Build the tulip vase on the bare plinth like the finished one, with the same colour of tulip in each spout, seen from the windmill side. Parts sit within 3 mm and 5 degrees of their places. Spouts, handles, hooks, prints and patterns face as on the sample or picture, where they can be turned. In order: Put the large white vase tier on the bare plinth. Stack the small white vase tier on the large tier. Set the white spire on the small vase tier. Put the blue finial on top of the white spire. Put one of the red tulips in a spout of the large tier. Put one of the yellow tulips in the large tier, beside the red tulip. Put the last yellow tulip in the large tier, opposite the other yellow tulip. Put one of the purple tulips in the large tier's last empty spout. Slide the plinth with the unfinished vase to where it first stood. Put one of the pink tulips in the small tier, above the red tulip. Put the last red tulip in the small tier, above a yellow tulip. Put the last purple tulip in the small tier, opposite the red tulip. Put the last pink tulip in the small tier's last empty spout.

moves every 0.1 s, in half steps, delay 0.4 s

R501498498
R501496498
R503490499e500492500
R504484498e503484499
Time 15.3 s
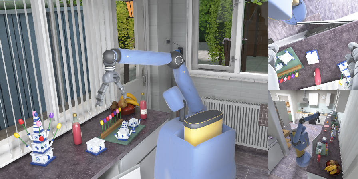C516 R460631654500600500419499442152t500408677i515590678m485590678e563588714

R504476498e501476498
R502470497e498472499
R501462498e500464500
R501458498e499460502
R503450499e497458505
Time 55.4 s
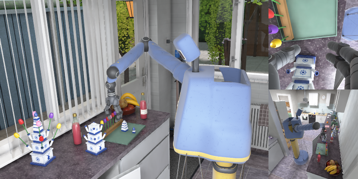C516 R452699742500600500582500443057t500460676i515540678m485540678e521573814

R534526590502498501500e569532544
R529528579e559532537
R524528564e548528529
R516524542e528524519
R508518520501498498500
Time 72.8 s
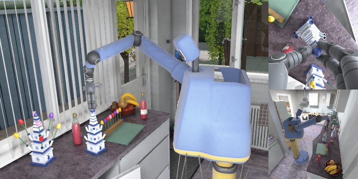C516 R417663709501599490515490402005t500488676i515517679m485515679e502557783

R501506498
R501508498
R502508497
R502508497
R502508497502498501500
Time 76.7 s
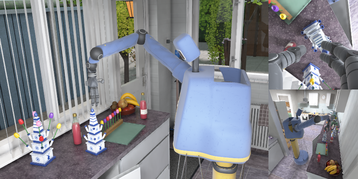C516 R420658723499599486534487407032t500472677i515526678m485527678e512556794

R521558584492474504500e534542549
R522566579492476504500e528552548
R521570574492476504500e522570550
R519572573492476504500e516570544
R518574570493478503500e513564538
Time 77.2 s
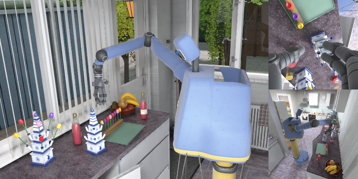C516 R426669749500597476559481422039t500469677i515530678m485530678e526564812

R518572560495480504500e509566533
R516566549495482504500e507564529
R513552535496486502500
R509534516
R504518501502498501500
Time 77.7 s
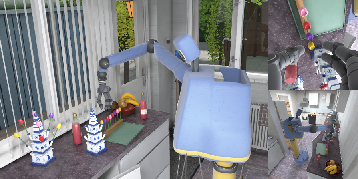C516 R431688770503595469576477439039t500469677i515530678m485530678e533579824

hold
hold
R504496498500500500500
hold
R501504496
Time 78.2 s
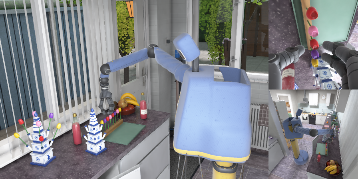C516 R434701778505594467582477448039t500469677i515530678m485530678e534589828

R501514491
R503528485
R503540481t500501500i500499500m500499500
R505540482t500509500i500491500m500491500
R504530486t500512500i500488500m500488500
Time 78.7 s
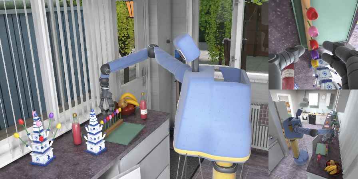C516 R434702778505594467582477448039t500469677i515530678m485530678e534589829

R504514491t500508500i500493500m500493500
R502502494t500504499i500496499m500497499
Rt500503500i500496500m500496500
Rt500505499i500496499m500496499
Rt500510497i500492498m500492498
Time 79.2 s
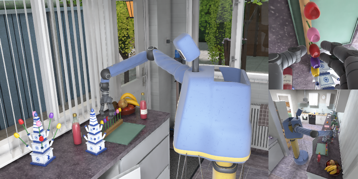C516 R435711775505594467582477448029t500474677i515526678m485526678e532594829

Rt500514494i500490496m500490496
Rt500512494
Rt500512496m500489497
Rt500512496i500491497m500489497
R502490497t500513495i500490497m500489496
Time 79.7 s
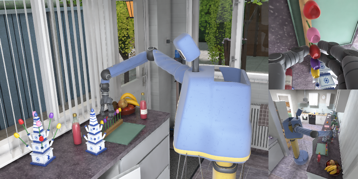C516 R434712774505594467582477448016t500481677i515518678m485519678e532595829

R502478497m500489496e498490496
R502460497t500512495i500491497m500490496e502478494
R501440496t500511496i500492497m500491497
R505434489i500493497
R509436475503500499500t500510496
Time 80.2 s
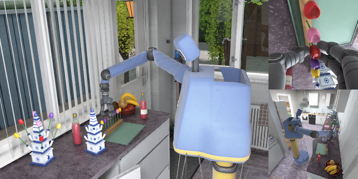C516 R435712774505594467582477448014t500482676i515517678m485519678e532595829

R519442450506498499500i500493498m500492497
R524442425509498501500
R532448408512500501500e492464483
R534450402512500501500e487460477
R533454400512500501500e477464473
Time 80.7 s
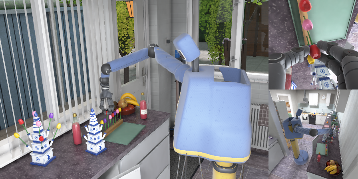C516 R435698772505594467582478447014t500481676i515517678m485519678e535588828

R528458401512500501500e471466468
R523462397512500501500e462464460
R519464395513498502500t500509497e454462450
R513466391513498502500i500493498e445460442
R506472391513500502500e437460432
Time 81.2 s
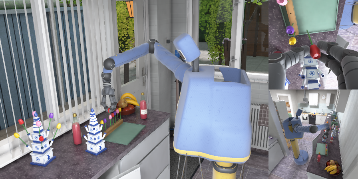C516 R443685750503597477583485446014t500481676i515517678m485519678e532577823

R497476390513500502500e431462420
R488480391513500502500e429466412
R478488392513500502500e424470401
R467494394512500503500t500509497i500494498m500493498e422476393
R459500398512500503500t500508497e426484388
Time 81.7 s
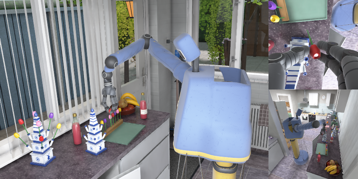C516 R447677725501599488583492445014t500481676i515517678m485519678e518565807

R453506401512500503500i500495498e427490382
R449508403512498503500
R448510405512498503500
R451514415512500503500e452490374
R458516429511500502500e471476377
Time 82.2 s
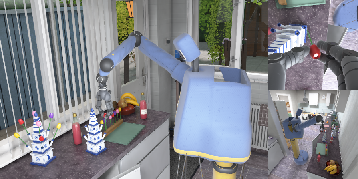C516 R439674695499600502583502444015t500481676i515517678m485519678e498557778

R472512452508500503500e482486418
R486512478e487504462
R495510497501500503500e491510489
hold
hold
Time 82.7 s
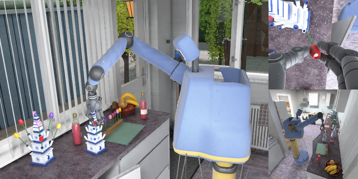C516 R426678672498599514583509445015t500481676i515517678m485519678e484553744

hold
hold
hold
R499506502502500501500
R498512506504502501500
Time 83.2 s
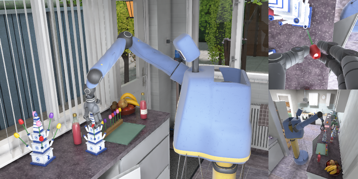C516 R423680670497599515583511445015t500481676i515517678m485519678e483553739

R498518511506502499500
R498518511506500499500
R499518509
R500518507502500501500
R502518508
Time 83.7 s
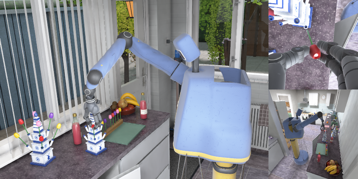C516 R423682671497599517583512445015t500481676i515517678m485519678e482554739

R501520510
R499524512
R499526512
R499518509
R499510504
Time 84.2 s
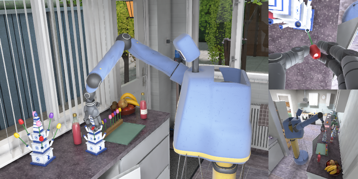C516 R422687674497598519583513445015t500481676i515517678m485519678e480557739

hold
R504500498
hold
hold
R501498498t500506497i500496498m500495498
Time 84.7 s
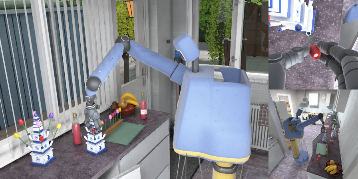C516 R421693677497598519583513445015t500481676i515517678m485519678e479560741

Rt500502499i500499499m500498499
Rt500499500i500501500m500501500
R502494497t500498500i500502500m500502500
R503484495t500497500i500503500m500503500
R503472492t500496500i500504500m500504500
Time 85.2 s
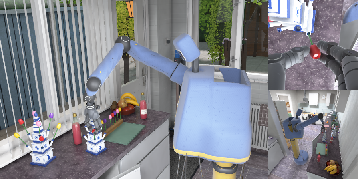C516 R422693677497598519583513445015t500481676i515518678m485519678e479560741

R507458493t500490500i500511500m500510500e512476496
R513448499499502502500i500509500m500508500e521470509
R529450524497506505500m500505500e533472548
R549458552493508507500e545478588
R563468575492508509500e558482615
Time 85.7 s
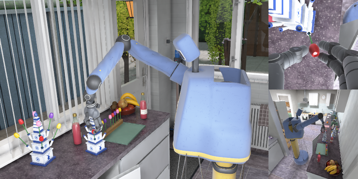C516 R422690677497598519583513445024t500476677i515522678m485523678e480559741

R570474585491510511500e567490626
R567482590489512509500e575500632
R560488593489512509500e580510633
R548500597488512511500e581522631
R533508602489512512500e582534629
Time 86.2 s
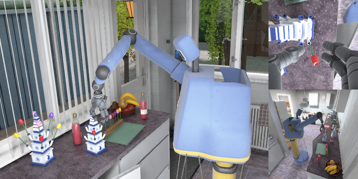C516 R433679689491599514578515440039t500469676i515530678m485530678e491551758

R514520605489512512500e580548621
R498532607491512511500e573560611
R481538600491510511500e564564595
R470544595491510511500e557566584
R463548591491510511500e551570575
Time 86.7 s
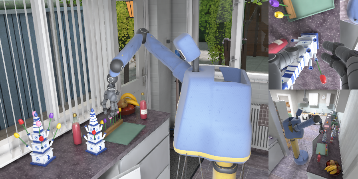C516 R445679716481598505569517430039t500469676i515530678m485530678e513553793

R461546587492510512500e545568566
R462546578493508510500e538562554
R466544566494508508500
R475536541496506507500
R485524519
